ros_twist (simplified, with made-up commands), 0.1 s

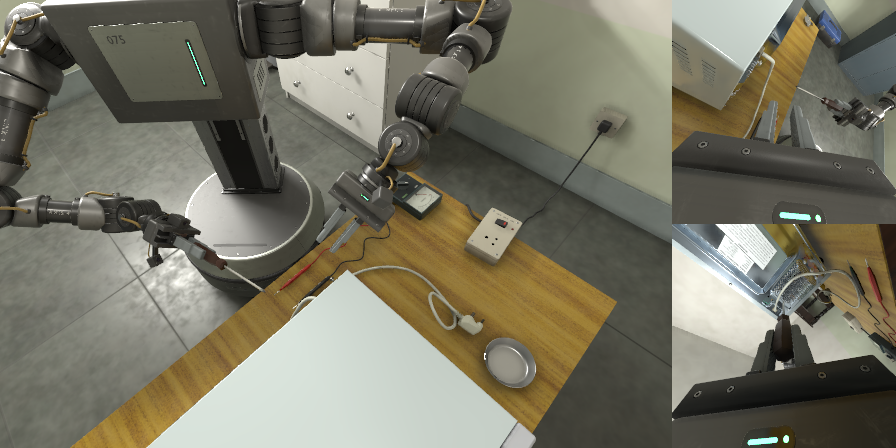R 439 77 170, 50 87 -1, -48 27 -84, 22. L 471 354 263, 47 -63 -62, -48 -77 42, 20. Camera 821 407 801, -58 -6 -81, -3 100 -6

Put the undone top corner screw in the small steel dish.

right_twist: {linear: {x: 0.000, y: 0.000, z: 0.000}, angular: {x: 0.00, y: 0.00, z: 0.00}}
right_gripper: {position: 0.012}
left_twist: {linear: {x: 0.027, y: -0.007, z: 0.003}, angular: {x: -0.24, y: 0.31, z: 0.64}}
left_gripper: {position: 0.020}
